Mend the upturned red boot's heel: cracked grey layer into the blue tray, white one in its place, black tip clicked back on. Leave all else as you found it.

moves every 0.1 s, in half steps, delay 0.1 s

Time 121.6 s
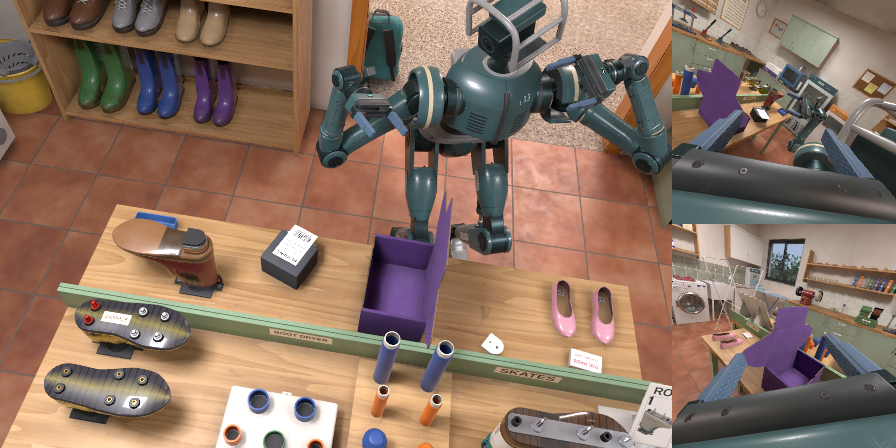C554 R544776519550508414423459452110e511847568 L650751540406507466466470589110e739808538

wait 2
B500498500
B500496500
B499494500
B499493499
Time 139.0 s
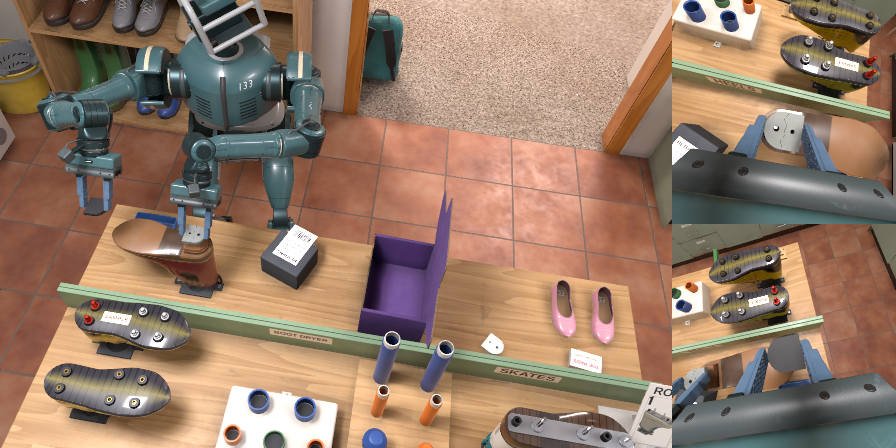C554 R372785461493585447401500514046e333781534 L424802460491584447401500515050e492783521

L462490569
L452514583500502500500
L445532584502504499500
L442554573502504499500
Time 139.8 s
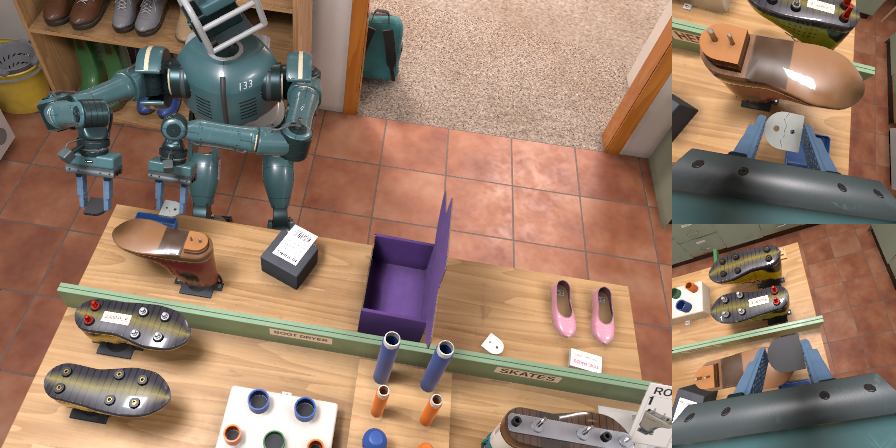C554 R372785461493585447401500514046e333781534 L402821487490584446402500519050e482789520

L441586534
L441584534500502500500
L446578531500504500500
L452568526
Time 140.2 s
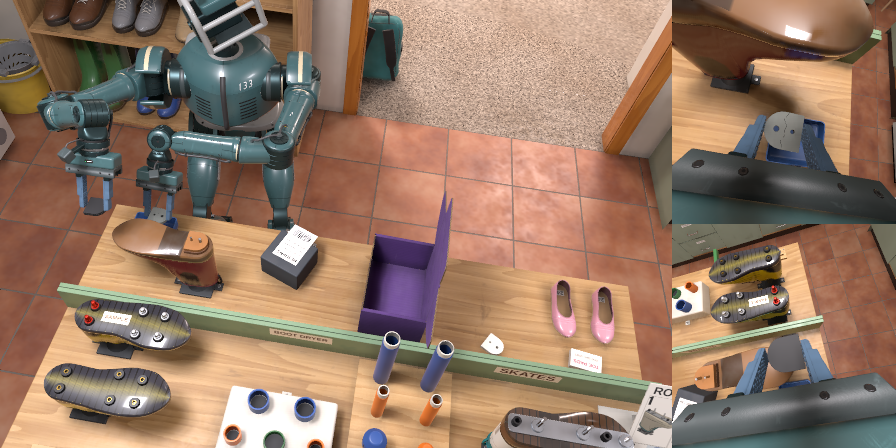C554 R372785461493585447401500514046e333781534 L390839494489584447402500521050e471797521

L461554522
L475536514
L486522508
L492510503
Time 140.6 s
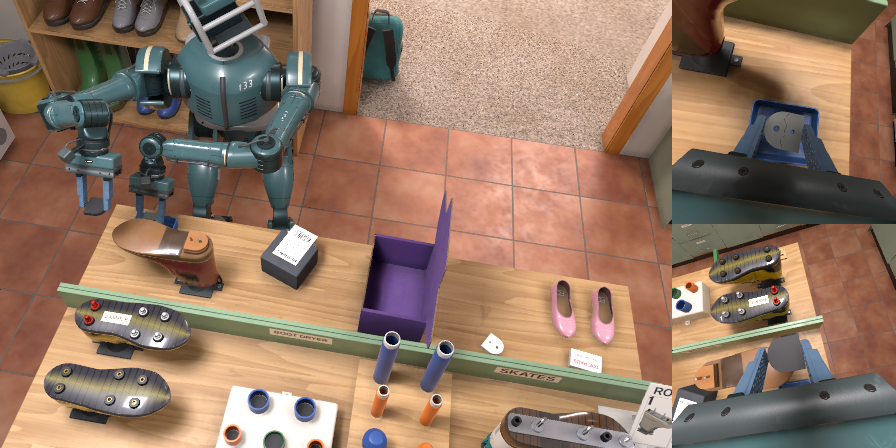C554 R372785461493585447401500514046e333781534 L383848498488584447402500521050e465802522

hold
L500500500
hold
L500502500
L500514500
L499528498
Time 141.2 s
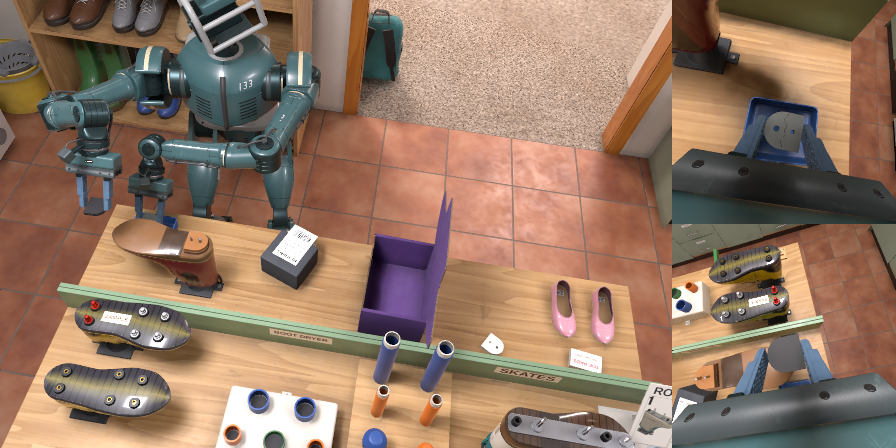C554 R372785461493585447401500514046e333781534 L383849498488584447402500521050e465803522

L499542498
L500552500
L500548500
L500536500
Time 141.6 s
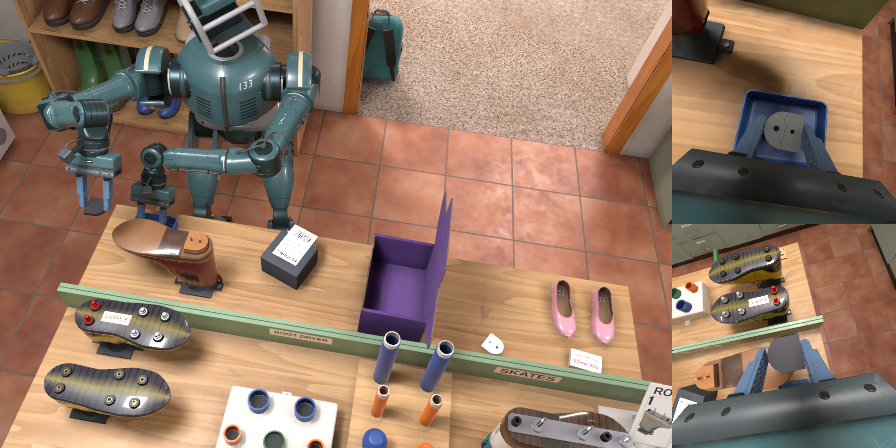C554 R372785461493585447401500514046e333781534 L383859498488584447402500521050e464808523

L500524500
L500516500500502500510
L500508500500502500509
hold
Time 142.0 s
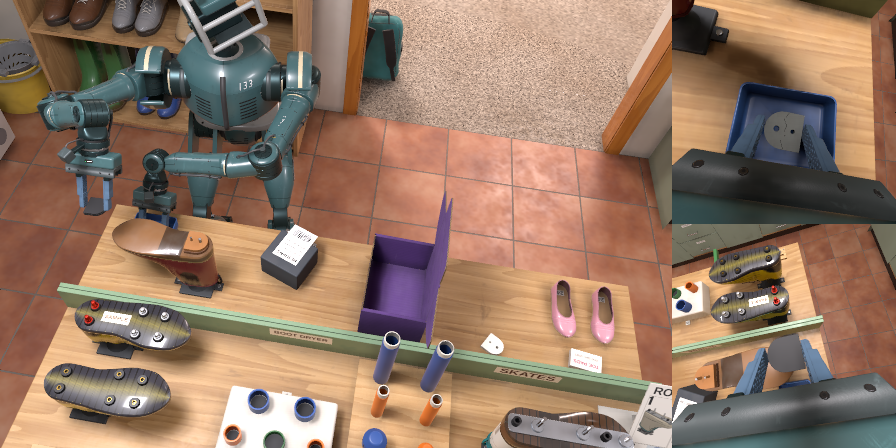C554 R372785461493585447401500514046e333781534 L383863498488584447403500522059e465810523

L500500500
L500498500
L500488500
L503472500
L514450502
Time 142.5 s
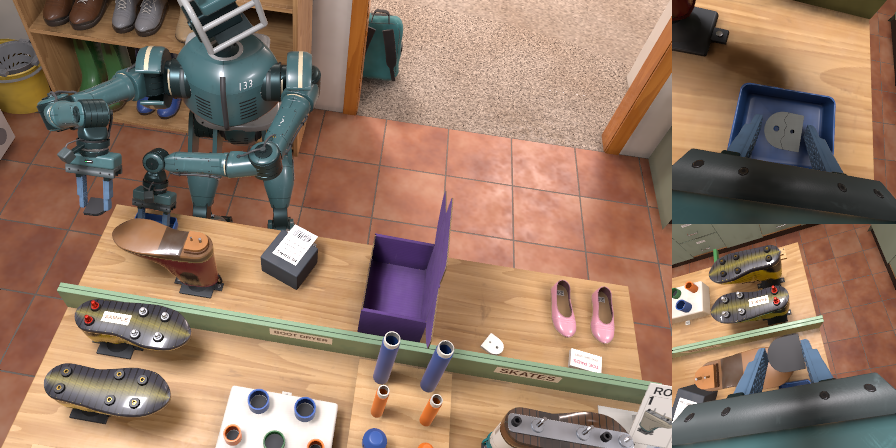C554 R372785461493585447401500514046e333781534 L383860498488584447403500522059e465808523

L530434503
L556432505500502500500
L578438507500504500500
L589446508498506501500
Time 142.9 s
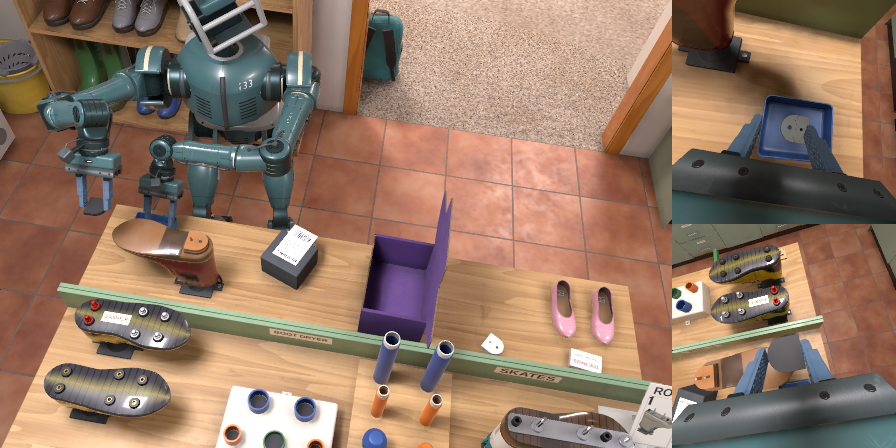C554 R372785461493585447401500514046e333781534 L394846499487584447403500524059e477801520

L593450510498506501500
L594452509499506498500
L594454509499506498500
L594456509500506500500
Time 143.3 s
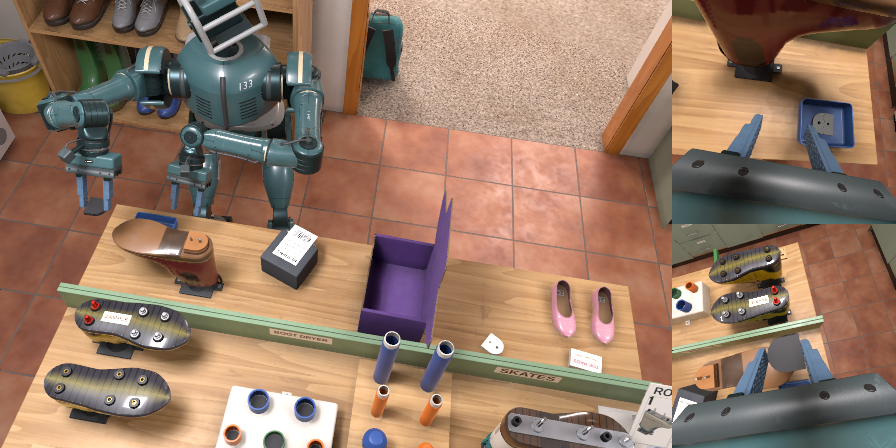C554 R372785461493585447401500514046e333781534 L414836501484583446404500529059e498796519

L597454510500504500514
L597452510500504500500
L594454509500506500500
L596454508498506501500
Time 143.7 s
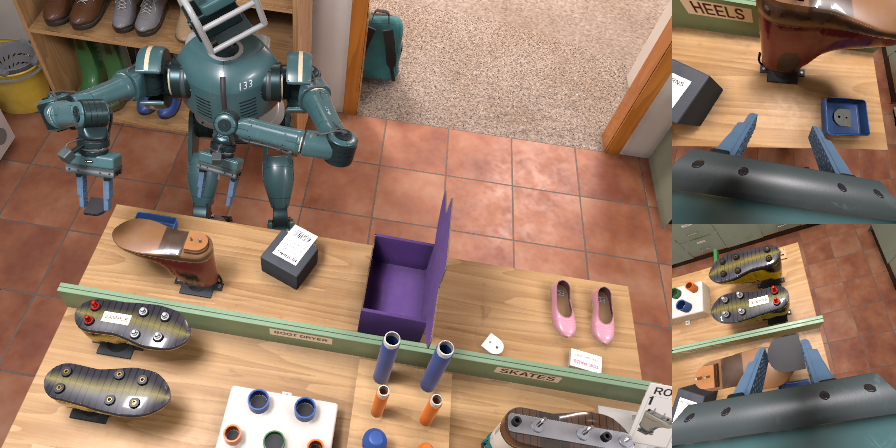C554 R372785461493585447401500514046e333781534 L435825502481582446406500533073e520793525

L596454508498504501500
L596454508500504500500
L596454508500506500500
L596454508497506500500e584498575
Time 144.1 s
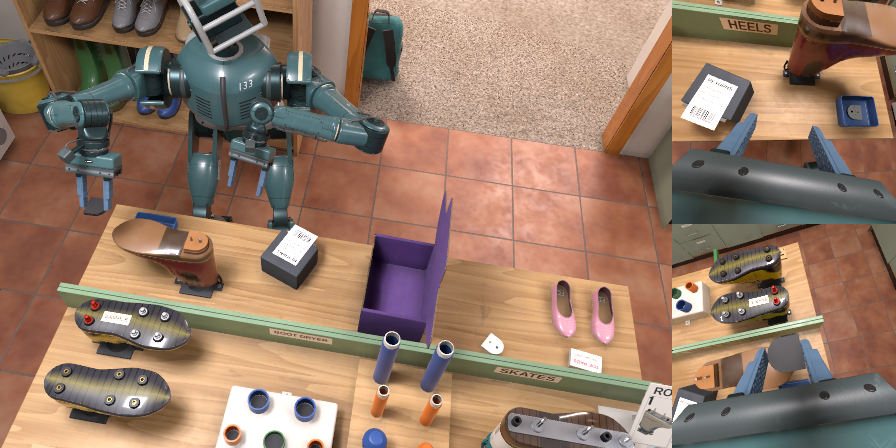C554 R372785461493585447401500514046e333781534 L456815504478581446407500537073e540793538

L596454508497504500500e574496579
L594454509500504500500
L594454509500506500500
L596454508498506501500
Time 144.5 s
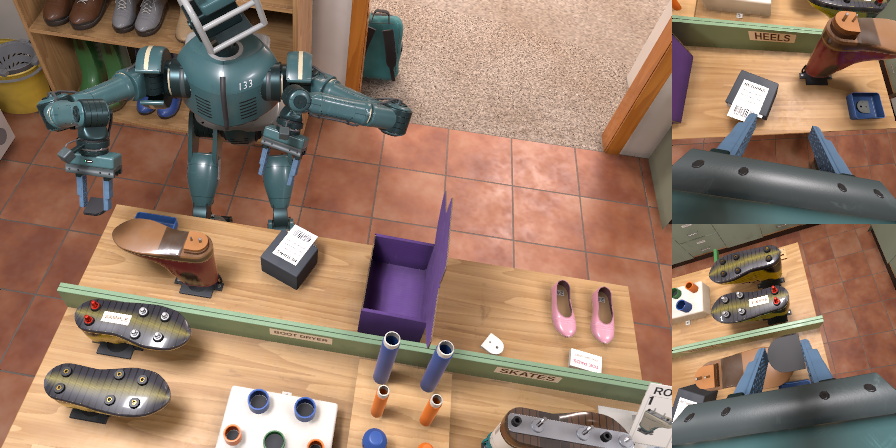C554 R372785461493585447401500514046e333781534 L480804506476581446409500541073e555794556

L595454506498504501500
L596454508498504501500
L596454508497506500500
L596454508497506500500
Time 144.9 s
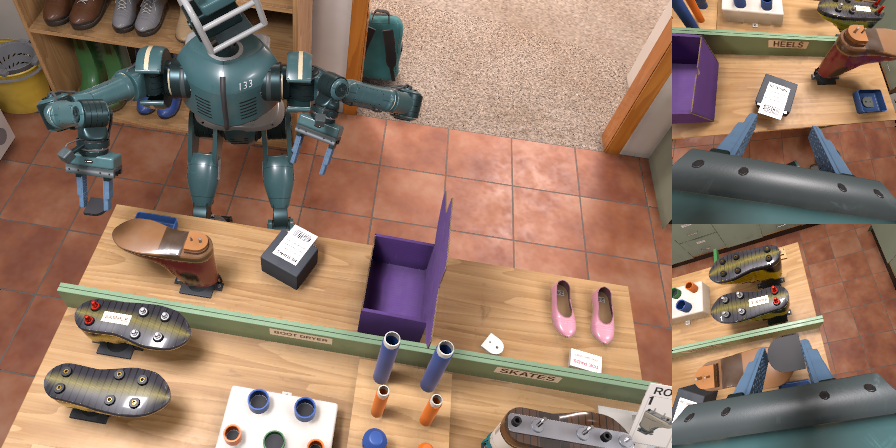C554 R372785461493585447401500514046e333781534 L498795508473580446410500544073e563796572

L596454508498504501500
L593456508498504501500
L588458507499506498500
L572466506499504498500
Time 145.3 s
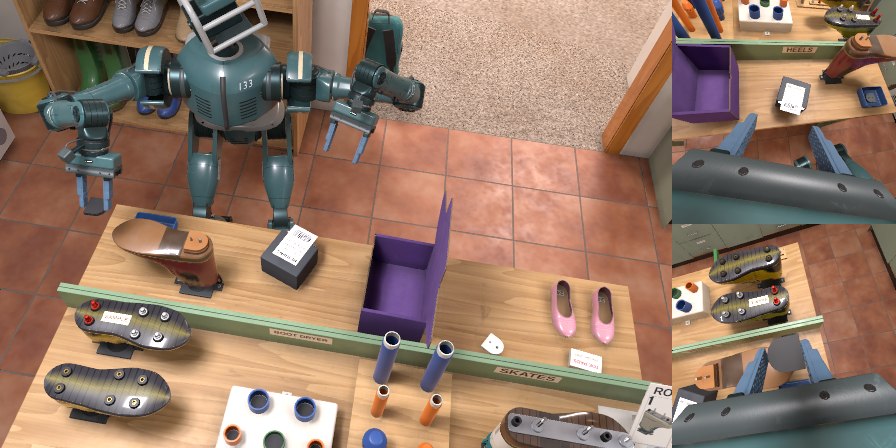C554 R372785461493585447401500514046e333781534 L518785510470579446412500548073e565797580

L556474505500502500500
L540482503500502500500
L527488502
L514494502
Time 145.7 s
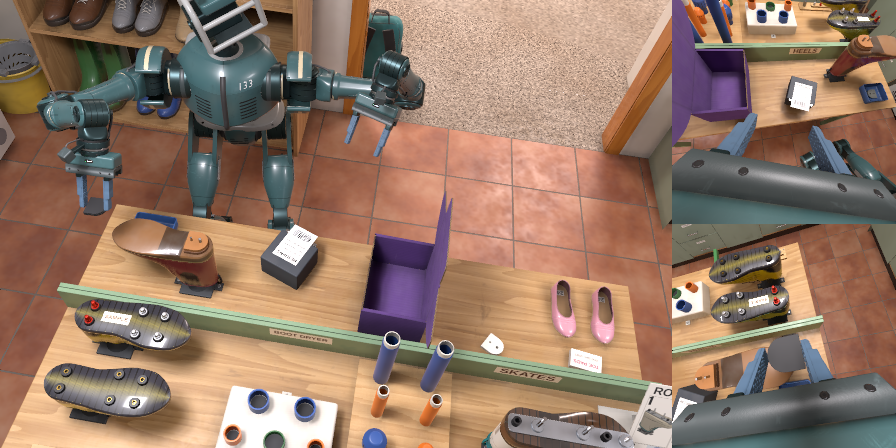C554 R372785461493585447401500514046e333781534 L528781510469579447413500550073e566797582

hold
hold
L499500498
hold
B501502500
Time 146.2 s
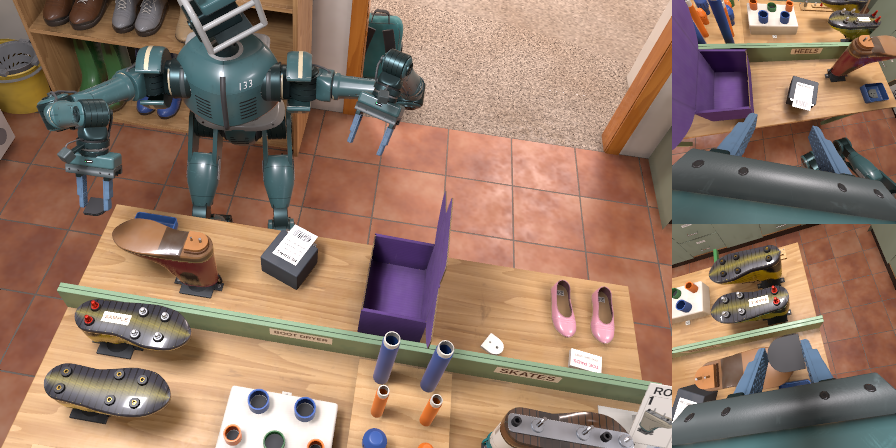C554 R372785461493585447401500514046e333781534 L528781510470579447413500549073e566797581

B502505500
B504509500
B505512500
B507516500
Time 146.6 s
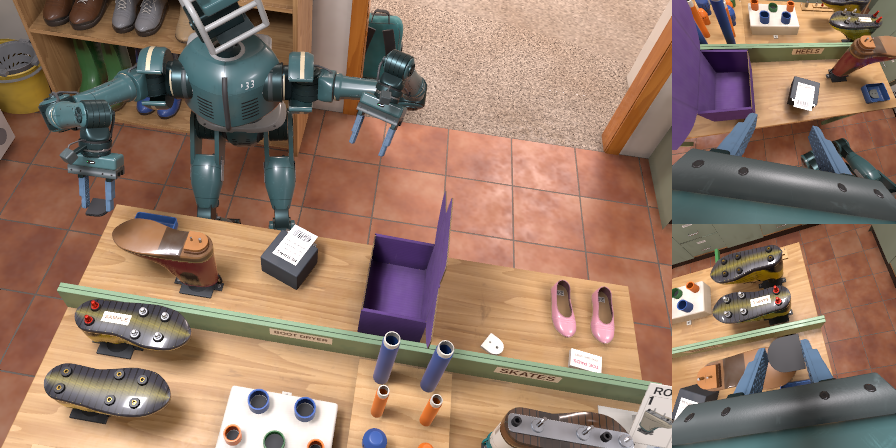C554 R375785460493585447401500514046e336781532 L531781509470579447413500549073e569797580

B508519501
B509522501
B510525500
B512528500
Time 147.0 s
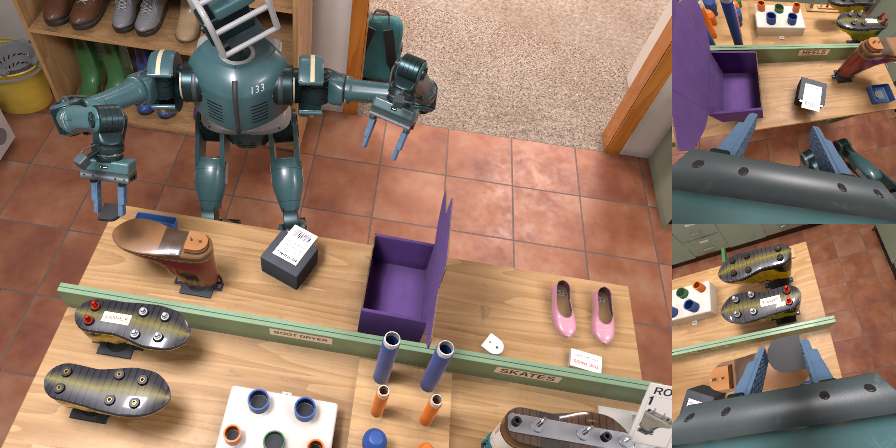C554 R384785456493585447401500514046e346781529 L540781506470579447413500549073e578797576

B513531501
B514533501
B515534500
B515535500
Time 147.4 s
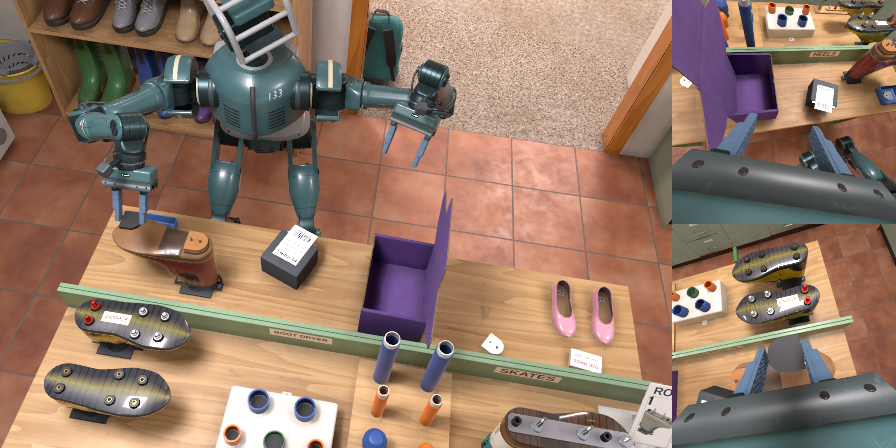C554 R398785450493585447401500514046e360781522 L554781500470579447413500549073e593797571

B515537501
B516538501
B516538501
B516539501
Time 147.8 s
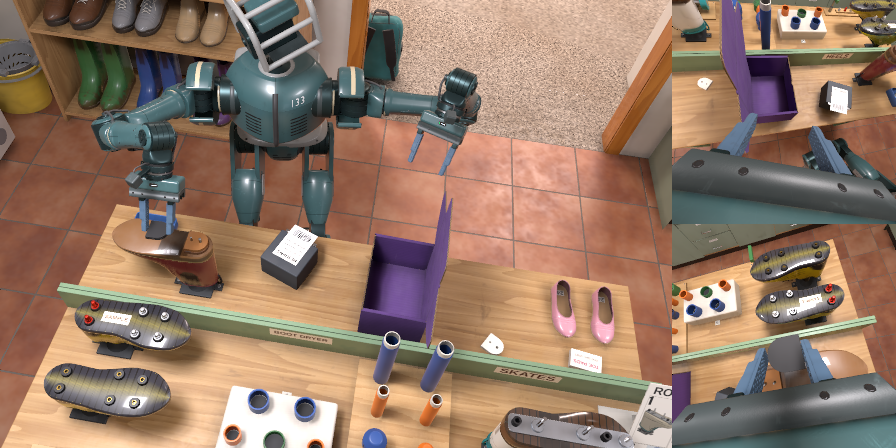C554 R414785443493585447401500514046e377781515 L570781494470579446413500549073e609797564

B516539501
B516538500
B516537500
B516536501
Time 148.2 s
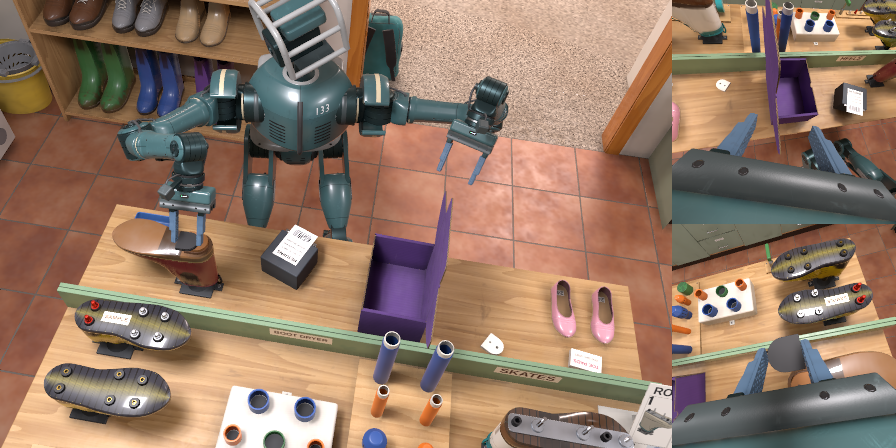C554 R433785436493585447401500514046e394781509 L589781486470579446413500549073e626797558

B515535501
B514533501
B513531500
B512528500
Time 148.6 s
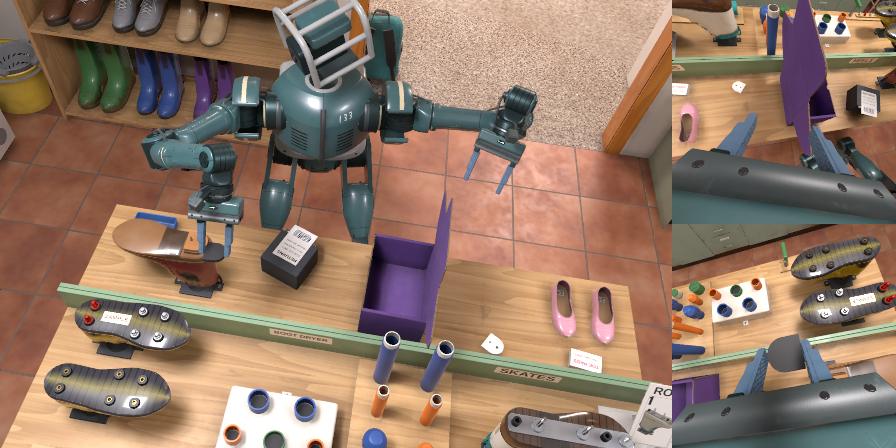C554 R447785430493585447401500513046e409781502 L603781481470579446413500548073e641797552

B511526501
B510523501
B508520500
B507517500
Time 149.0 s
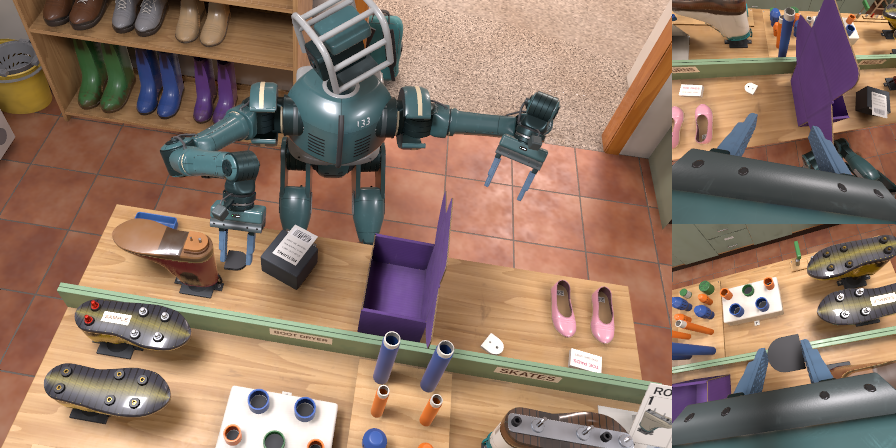C554 R458785425493585447401500513046e419781498 L614781477470579446412500548073e651797548

B506514500
B504510500
B503506500
hold
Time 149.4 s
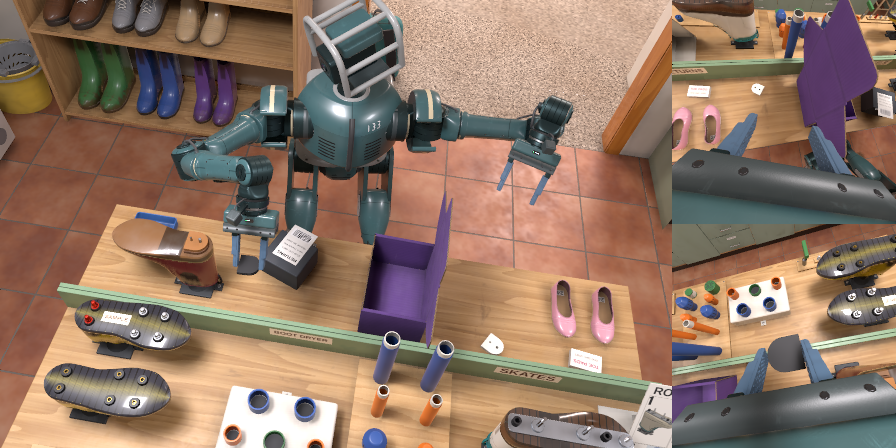C554 R464785423493585447401500513046e424781496 L619781475470579446412500548073e656797546

hold
hold
hold
hold
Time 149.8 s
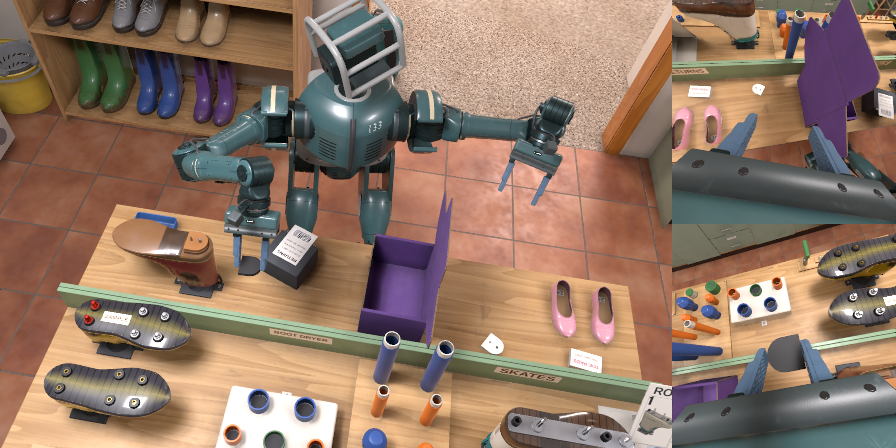C554 R464785423493585447401500513046e424781496 L619781475470579446412500548073e656797546

L501510492
L501524482500502500500
L501546464502504499500
L501564452502506499500
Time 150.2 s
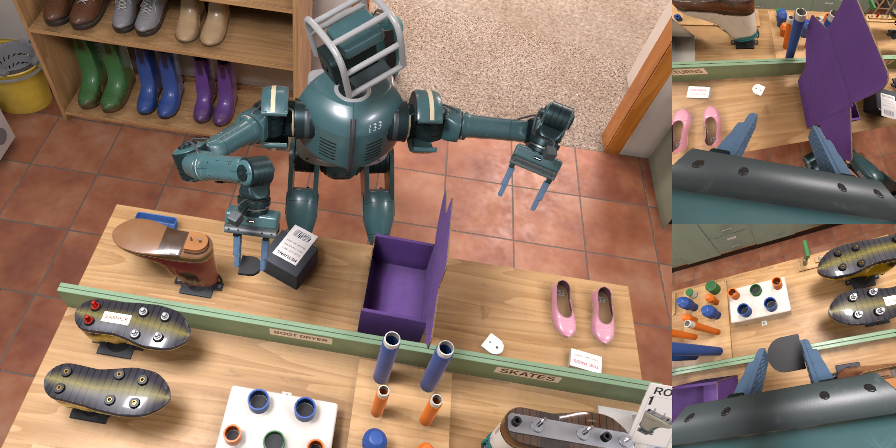C554 R464785423493585447401500513046e424781496 L620786470470579447413500550073e656798547

L501576442502506499500
L502582436502506499500
L502586433503508498500
L502586433502508496500
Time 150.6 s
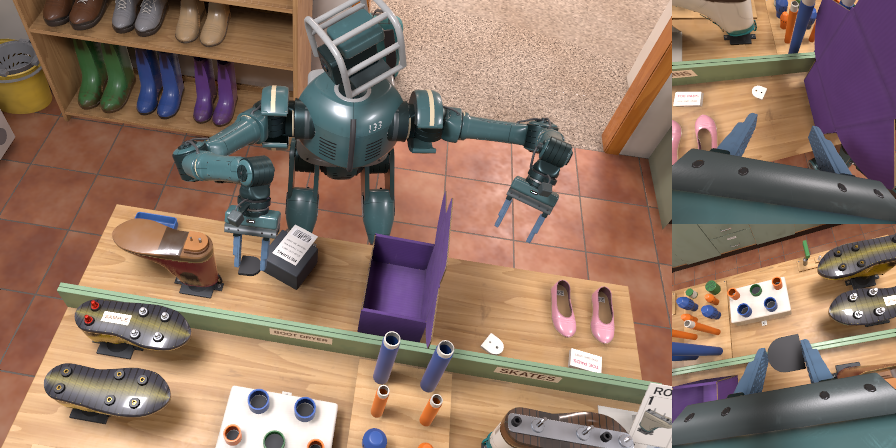C554 R464785423493585447401500513046e424781496 L620804457467581451416499555073e656801544

L501586434500506497500
L502586433502506499500
L504586435502506499500
L502586433500506497500
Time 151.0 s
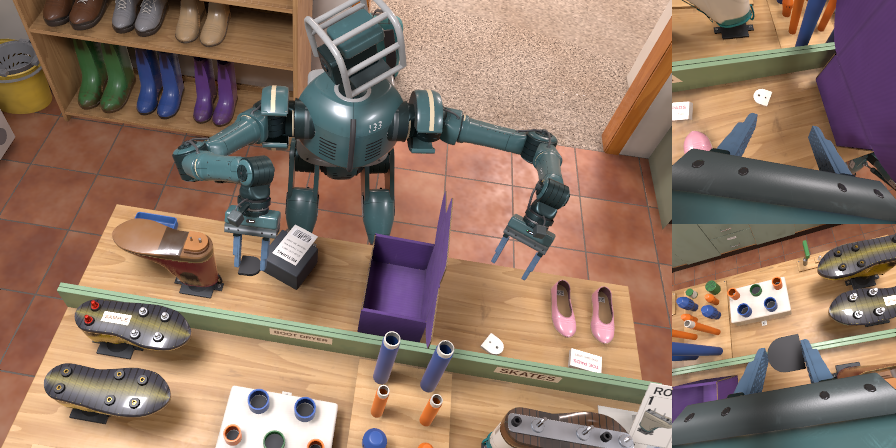C554 R464785423493585447401500513046e424781496 L620823442466582454419499559073e654805537

L502586433502506496500
L502584433502508496500e478518447
L502584436500508497500
L502578439500506497500
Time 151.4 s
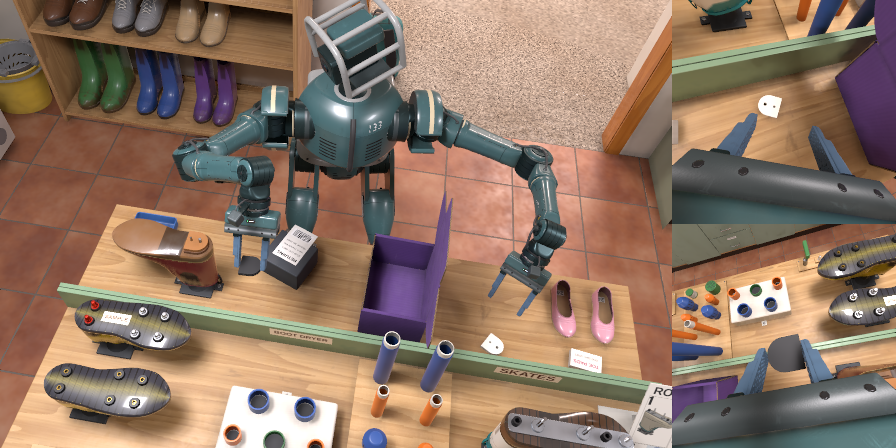C554 R464785423493585447401500513046e424781496 L620841428464583457423500564073e649809525

L503568448502504499500
L503552458502504499500
L501534472
L500520483499502498500
